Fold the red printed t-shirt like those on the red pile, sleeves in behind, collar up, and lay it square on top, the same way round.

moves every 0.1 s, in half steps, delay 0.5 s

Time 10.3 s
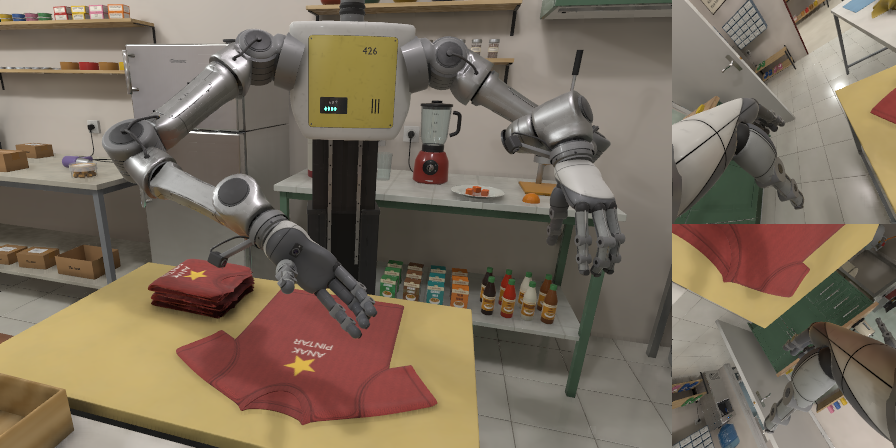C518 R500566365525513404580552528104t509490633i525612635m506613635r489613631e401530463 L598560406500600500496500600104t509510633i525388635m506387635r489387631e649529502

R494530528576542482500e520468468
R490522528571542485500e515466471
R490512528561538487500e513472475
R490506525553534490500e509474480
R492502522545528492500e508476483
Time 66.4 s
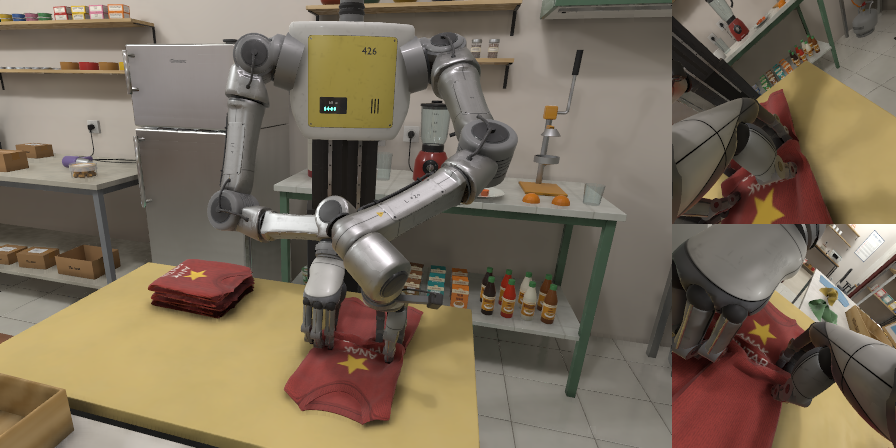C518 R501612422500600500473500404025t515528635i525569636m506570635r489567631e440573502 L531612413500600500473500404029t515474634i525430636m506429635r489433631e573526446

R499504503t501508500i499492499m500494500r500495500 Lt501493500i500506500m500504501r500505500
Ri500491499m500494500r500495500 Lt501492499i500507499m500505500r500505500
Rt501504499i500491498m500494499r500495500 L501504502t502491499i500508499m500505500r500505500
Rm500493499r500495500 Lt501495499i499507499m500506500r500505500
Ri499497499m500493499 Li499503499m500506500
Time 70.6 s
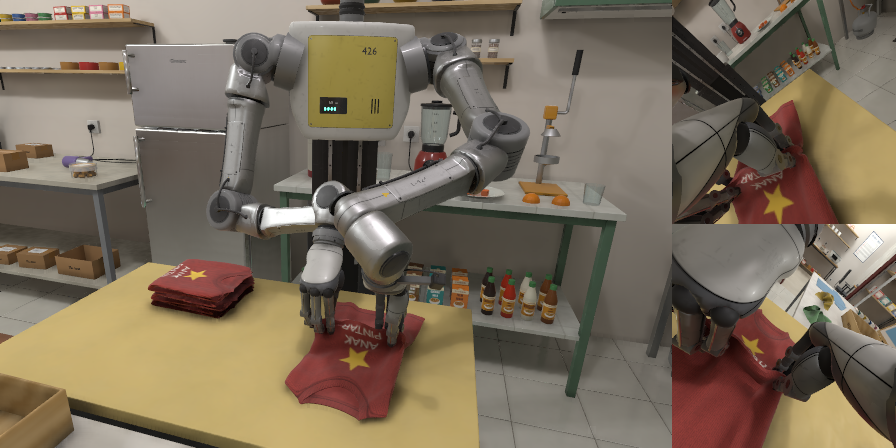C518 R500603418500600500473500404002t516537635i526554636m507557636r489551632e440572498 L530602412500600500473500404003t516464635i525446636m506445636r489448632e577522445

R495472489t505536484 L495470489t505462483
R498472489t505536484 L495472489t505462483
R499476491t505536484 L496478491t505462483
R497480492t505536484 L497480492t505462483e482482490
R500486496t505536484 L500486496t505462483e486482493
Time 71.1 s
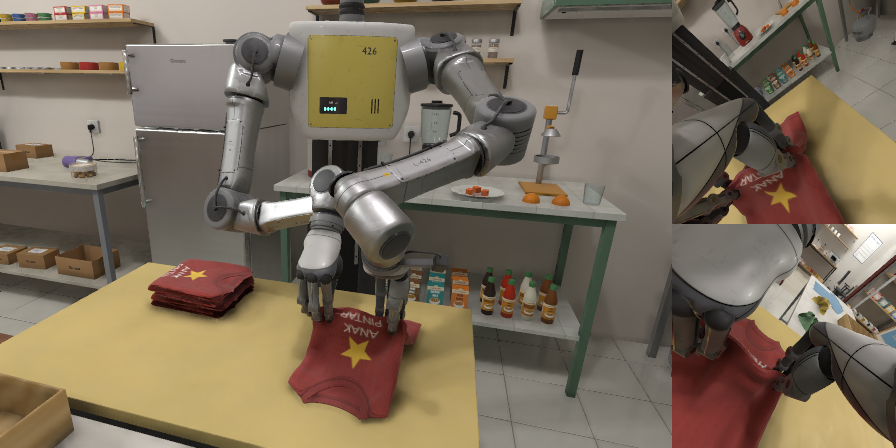C518 R499594415500600500473500404002t516537635i526554636m507557636r489551632e440570494 L530594409500600500473500404003t516464635i525446636m506445636r489448632e578514441

Rt505536484 Lt505462483
Rt505536484 L501498502t505462483
Rt505536484 Lt505462483
Rt505536484 Lt505462483
Rt505536484 Lt505462483
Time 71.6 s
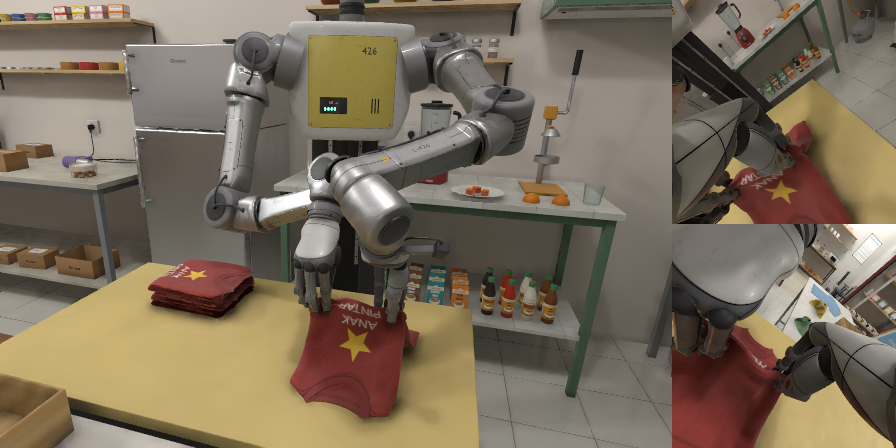C518 R498588412500600500473500404002t516537635i526554636m507557636r489551632e441569490 L529588406500600500473500404003t516464635i525446636m506445636r489448632e576510439

R498498501t505536484 Lt505462483
Rt505536484 Lt505462483
R499500503t505536484 Lt505462483
R499500503t505536484 Lt505462483
Rt505536484 Lt505462483
Rt505536484 Lt505462483
Rt505536484 Lt505462483
Rt505536484 Lt505462483
Rt505536484 Lt505462483
R501494502t505536484 L501494502t505462483
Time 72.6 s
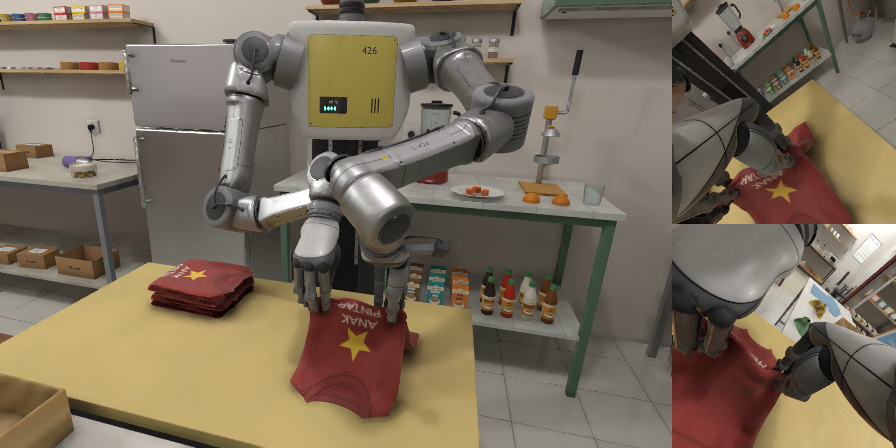C518 R498588412500600500473500404002t516537635i526554636m507557636r489551632e441568490 L529588405500600500473500404003t516464635i525446636m506445636r489448632e575509439

R500486500t505536484 L499486498t505462483
R497480499t505536484 L498480497t505462483
R497478499t505536484 L498476497t505462483e491482494
R499476498t505536484 L501476497t505462483e492474491
R499474498t505536484 L501474497t505462483e492474491
R499474498t505536484 L501472497t505462483e492476491
R499472498t505536484 L499470498t505462483
R499470498t505536484 L499470498t505462483
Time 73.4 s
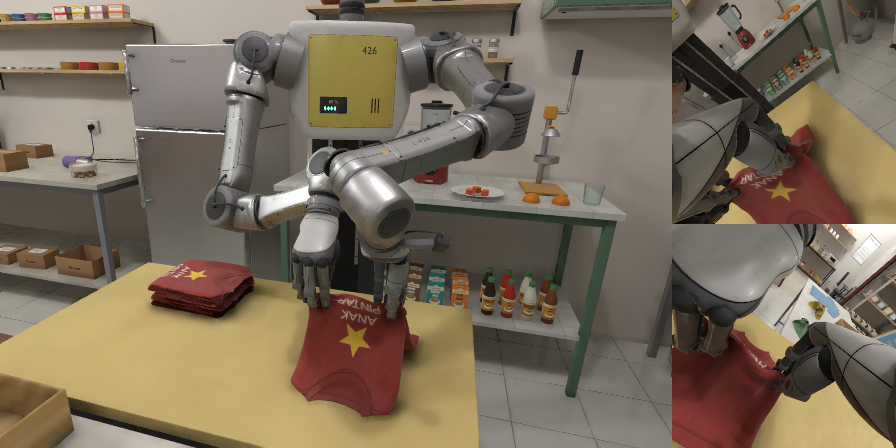C518 R497586411500600500473500404002t516537635i526554636m507557636r489551632e441568489 L528585405500600500473500404003t516464635i525446636m506445636r489448632e575507439

R499468498t505536484 L500470500t505462483
R501468497t505536484 L500468500t505462483
R501466497t505536484e505486475 L500466500t505462483e493468493
R501466497t505536484e504486476 L501466502t505462483e493460493
R499466498t505536484e506488477 L501464502t505462483e497470495
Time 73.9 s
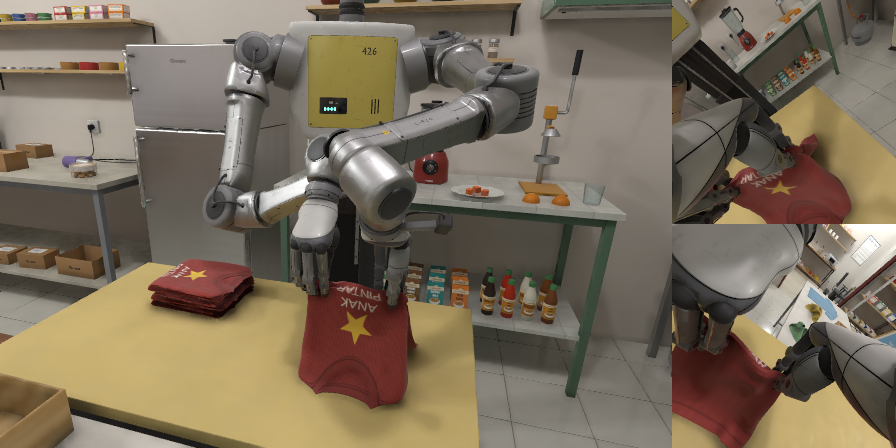C518 R497579410500600500473500404002t516537635i526554636m507557636r489551632e442567485 L528578403500600500473500404003t516464635i525446636m506445636r489448632e575500437

R502464499500496500500t505536484e506488477 L500464504500496500500t505462483e502480496
R504460500500492500500t505536484 L503460505500492500500t505462483
R504458500500488500500t505536484 L506458510501488502500t505462483
R504456500500488500500t505536484 L508458512500488500500t505462483
R506460498500488500500t505536484 L509460513500488500500t505462483
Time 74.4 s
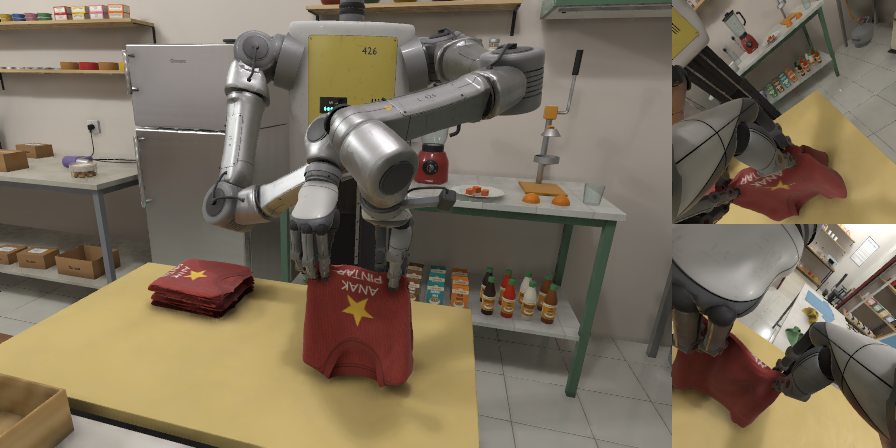C518 R497570409500600500473500404002t516537635i526554636m507557636r489551632e444565481 L528570403500600500473500404003t516464635i525446636m506445636r489448632e576493435

R508462497500486500500t505536484m498488494 L510462515502486499500t505462483
R509470499500484500500t505536484 L511470517503484501500t505462483
R509476499500482500500t505536484 L511478517501480502500t505462483
R511482495500476500500t505536484 L510484520500476500500t505462483e529488505
R513488494500470500500t505536484 L511486521500472500500t505462483e536488508
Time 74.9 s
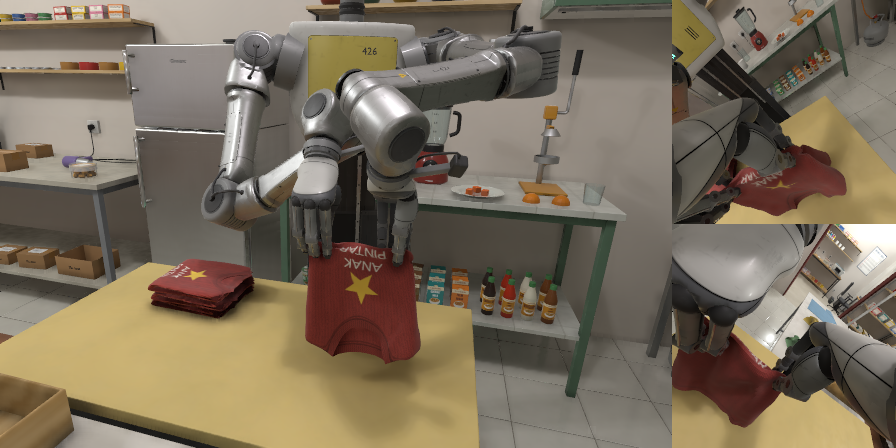C518 R498560408500600500481500402002t516537635i526554636m507557636r489551632e445561475 L529560404500600499481499402003t516464635i525446636m506445636r489448632e581487435

R515490493500468500500t505536484 L511488524500468500500t505462483e536492508
R516488492500468500500t505536484e482486483 L510490527501466502500t505462483
R518490491499468498500t505536484e483488480 L511490528501468502500t505462483
R518492491501468497500t505536484 L511492528501468502500t505462483e546512516
R520490490501468497500t505536484 L508492528501468502500t505462483e544510517
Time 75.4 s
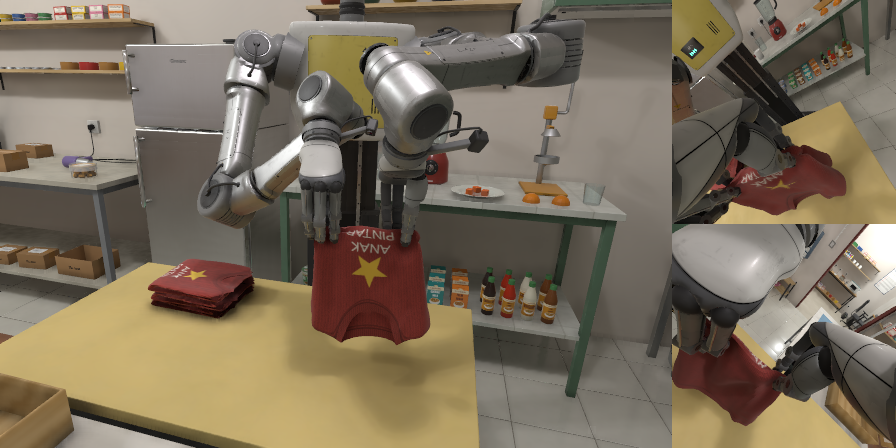C518 R501554407500600500500500400002t516537635i526554636m505556636r489551632e444558471 L532553408501600499500499400002t516464635i525446636m506445636r489448632e590482436

R521492491499468498500t504536484 L507494529500468500500t505462483e539502516
R520496494500468500500t504536484 L505494526500468500500t505462483e540498517
R518496495500468500500t504536484 L502496525501468502500t505462483e537494517
R519498497499468498500t504536484 L501498523501468502500t505462483e534496516
R519498497499470498500t504536484e494490487 L500498522501470502500t505462483
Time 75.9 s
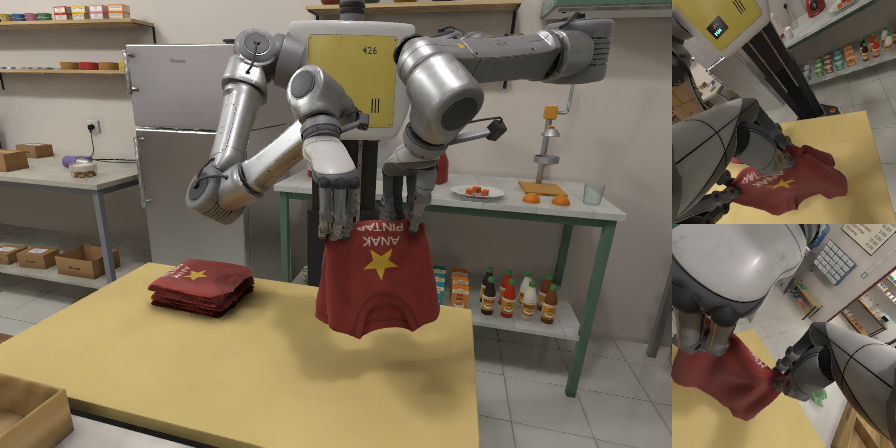C518 R505551404500600500529500404002t516537635i526554636m505556636r489551632e440554467 L535551415500600500530500405002t516464635i525446635m506445636r489448632e604481440

R521498499501470497500t504536484 L497498518500470500500t505462483
R521496499501470497500t504535484 L497498518500470500500t505462483
R519498500500470500500t504535484 L497500521501470502500t505463483
R521498499500472500500t504535484 L497498518499472503500t505463483
R522500500499472498500t504535484 L499498517498474501500t505463483
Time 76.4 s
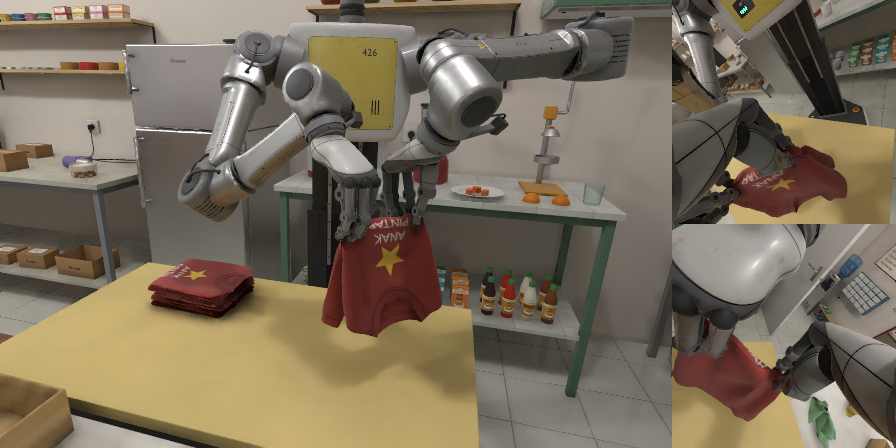C518 R511551402500600500556500417002t516537635i526554636m505556636r489551632e437551462 L535551421500600500557500418002t516464635i525446636m506445636r489448632e615479445

R522498500499474498500t504535484 L496498517500474500500t505463483
R520498501500474500500t504535484 L495498515500474500500t505463483
R518498503500476500500t504535484 L497498514500476500500t505463483
R517498501499478498500t504535484 L497498514500476500500t505463483
R518498503501478497500t504535484 L497498514498478501500t505463483
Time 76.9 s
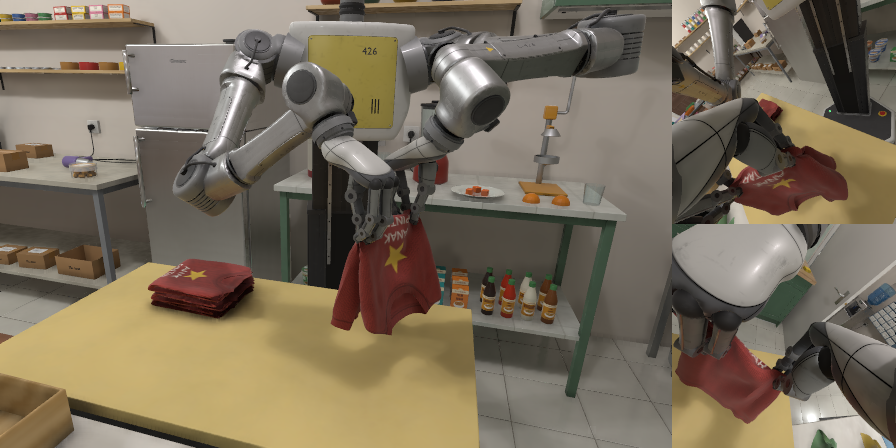C518 R517551401500600500577500436002t516538635i526554636m505557637r489551632e437547459 L535551426500600500577500436002t516463635i525446636m506445636r489448632e623478449

R517498504502478499500t504535484 L496498512498480501500t505463483
R516496502500480500500t504535484 L496498512500480500500t505463483
R516498502499484498500t504535484 L497498509500482500500t505463483
R514498503499484498500t504535484 L497498509498484501500t505463483
R509498503500488500500t504535484 L497498509498488501500t505463483e506496506
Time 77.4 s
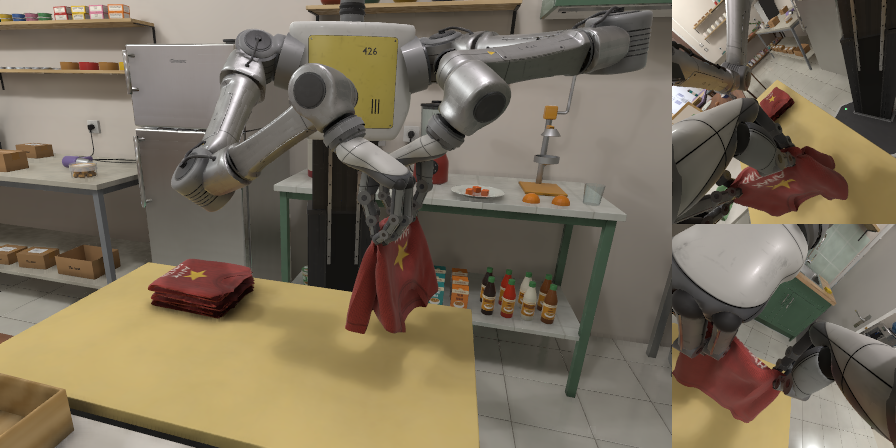C518 R523551400500600500589500455002t516538635i526555636m505557637r489551632e438543455 L534551429501600500590499456001t516463635i525446636m506445636r489448632e628476453

R504498502500494500500t504535484 L497498507500494500500t505463483e500494500
Rt504535484 Lt505463483
Rt504535484 Lt505463483
Rt504535484 Lt505463483
Rt504535484 Lt505463483
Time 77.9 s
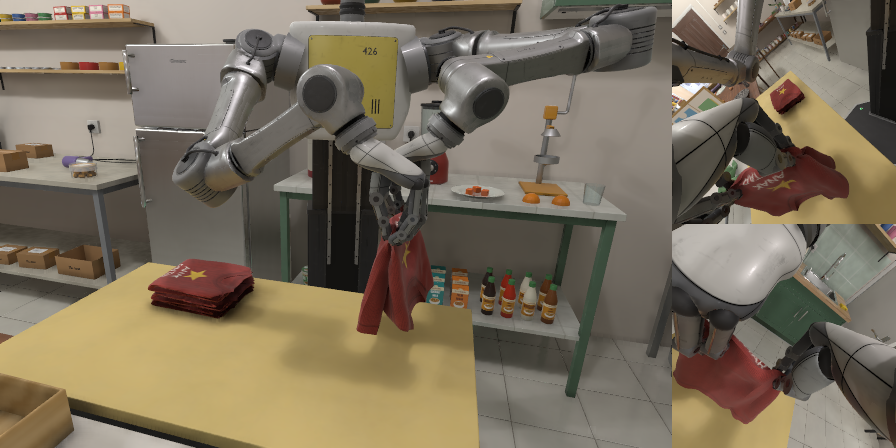C518 R527551401500600500596500471001t516538634i526554636m505557637r489551632e440540452 L534551431501600500596499471001t516463635i525446636m506445636r489448632e632474456

Rt504535484 Lt505463483
R498496504t504535484 L497498502t505463483
Rt504535484 Lt505463483
R497498502t504535484 Lt505463483
Rt504535484 Lt505463483
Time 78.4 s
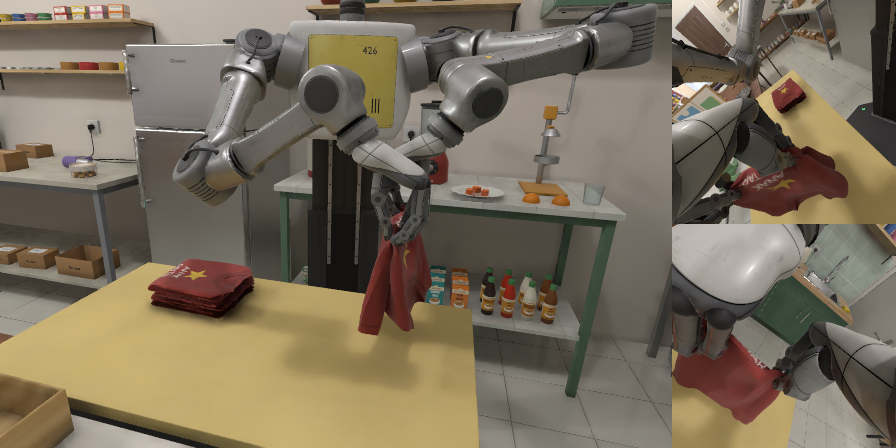C518 R528551401500600500596500473001t516538634i526554636m505557637r489551632e440539452 L533550431500600500596500472001t516463635i525446636m506445636r489448632e632473456

Rt504535484 Lt505463483
Rt504535484 Lt505463483
Rt504535484 Lt505463483
Rt504535484 Lt505463483
Rt504535484 Lt505463483
